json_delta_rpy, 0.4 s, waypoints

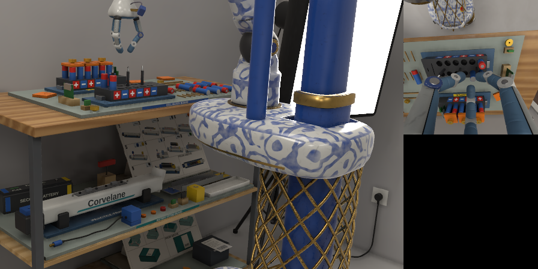R 423 201 1043, 0 -1 -100, 55 84 -1, 22, tips 0 -20 146, 16 10 146, -16 9 147. Base. Camera -839 1209 1186, 65 -72 -24, -73 -68 5

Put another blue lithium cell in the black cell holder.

{"arm": {"position": {"x": 0.2, "y": -0.1, "z": 1.9}, "rotation": {"roll": -0.1, "pitch": 0.0, "yaw": 0.0}, "grip": 0.25, "thumb": {"thumb_x": 0.0, "thumb_y": -5.8, "thumb_z": 0.0}, "index": {"index_x": 6.3, "index_y": 3.2, "index_z": 0.1}, "middle": {"middle_x": -6.8, "middle_y": 3.6, "middle_z": 0.1}}, "base": {"forward": 0.1, "left": 0.0, "turn_left": 0.0}}
